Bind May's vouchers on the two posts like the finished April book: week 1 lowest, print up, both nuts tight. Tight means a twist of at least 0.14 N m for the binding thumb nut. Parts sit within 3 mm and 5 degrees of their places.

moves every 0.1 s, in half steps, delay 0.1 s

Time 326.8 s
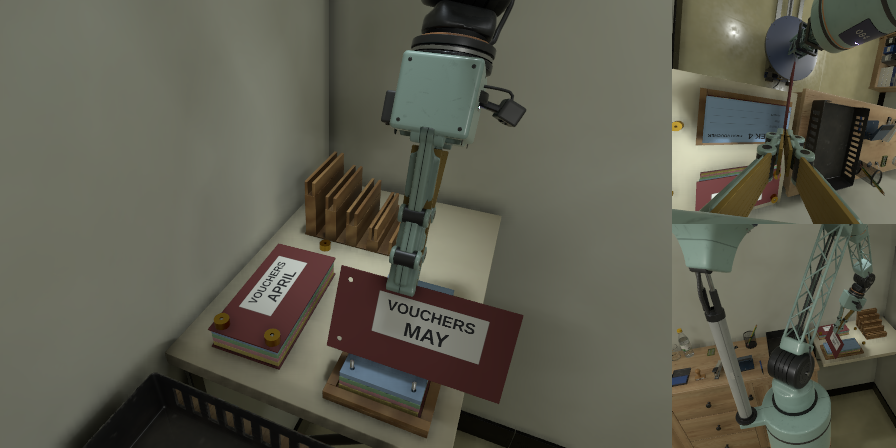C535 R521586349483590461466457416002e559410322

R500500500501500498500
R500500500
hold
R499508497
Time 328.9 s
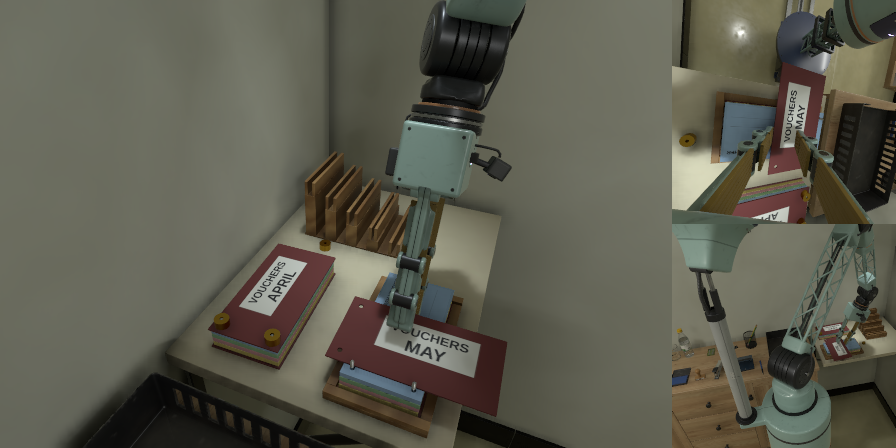C535 R525607358486593467464464414045e556423336

R482502453545500481540
R482504456536500484540
R485504467522500490540
R489502484
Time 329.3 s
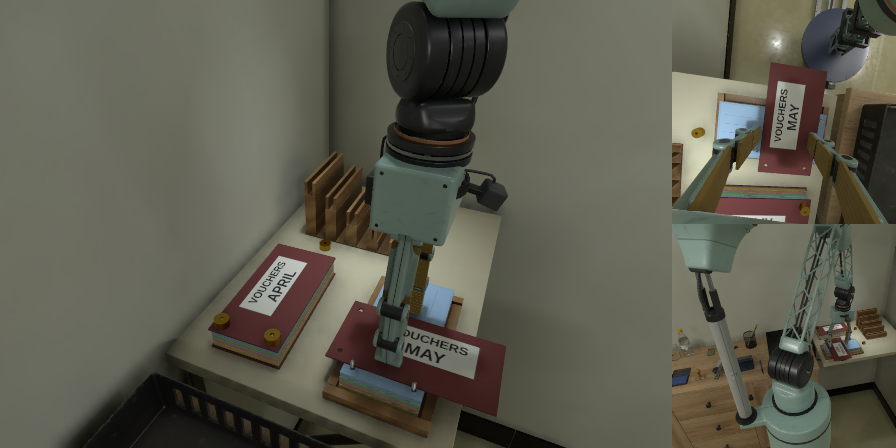C535 R522608350498600496461495408100e544413319

hold
hold
hold
R499510502500500500500
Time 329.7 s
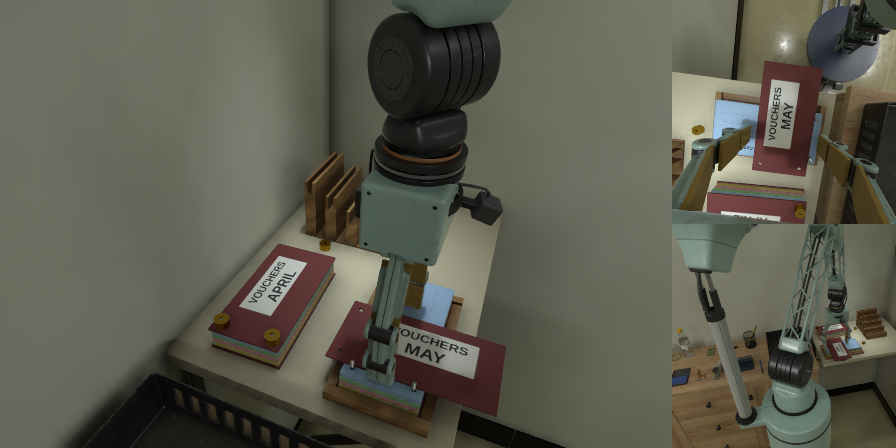C535 R521609348500600500461500408126e541412316

R499520502
hold
R500504500
hold
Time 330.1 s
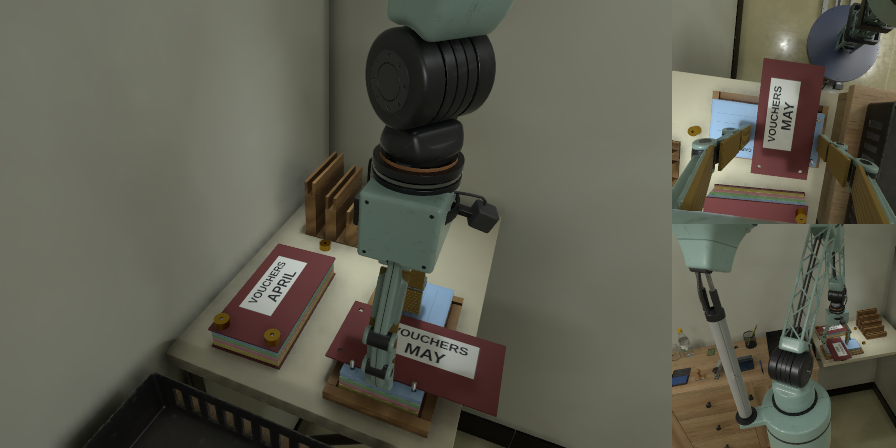C535 R521611348500600500461500408126e539414318

R500502500500500500478
hold
hold
hold
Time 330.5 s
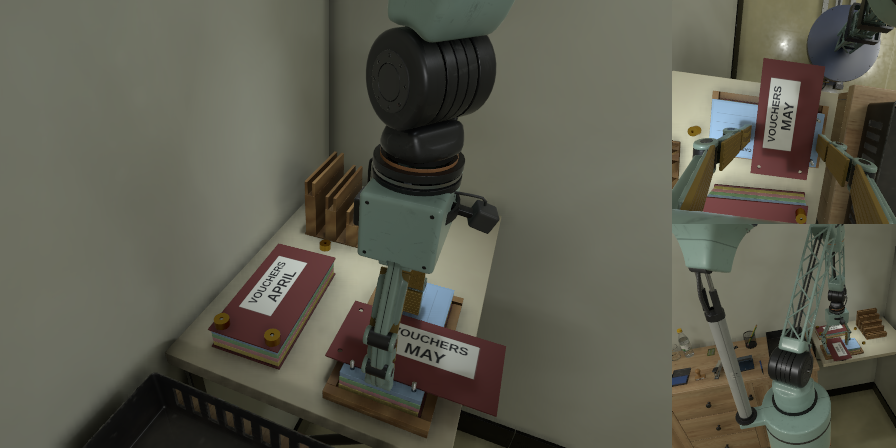C535 R521611348500600500461500408118e539414318

hold
hold
R500502500500500500494
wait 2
R500486500
R500470500500494500500
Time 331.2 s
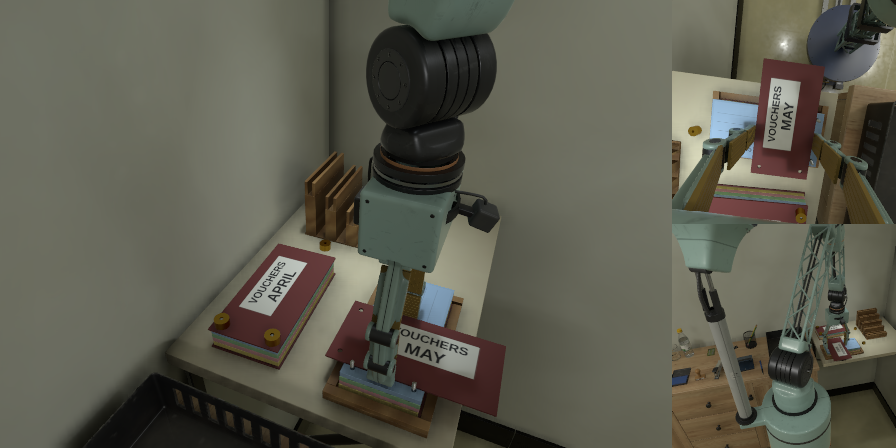C535 R521611348500600500461500408109e539414318

R502470501500470500500
R501484503500444500500
R501496503500430500500
R502498501500424500500
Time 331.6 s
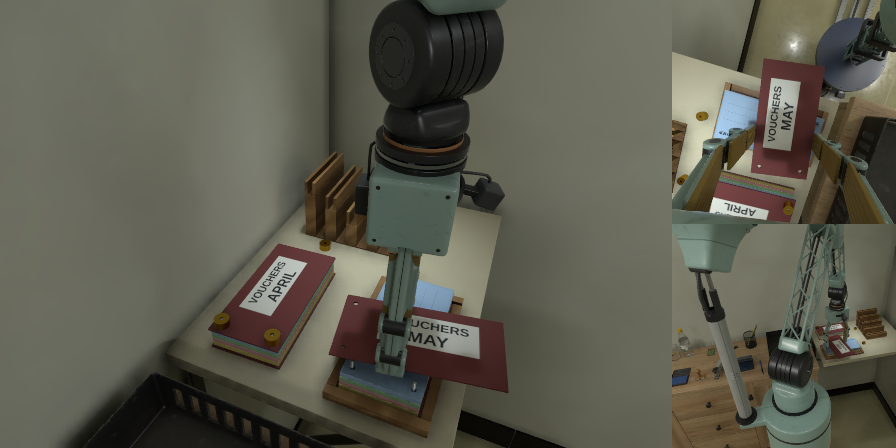C535 R521606348500600500483500402109e542410315

R502498501500424500500
R501500503500426500500
R501500503501426498500
R501500503501424498500
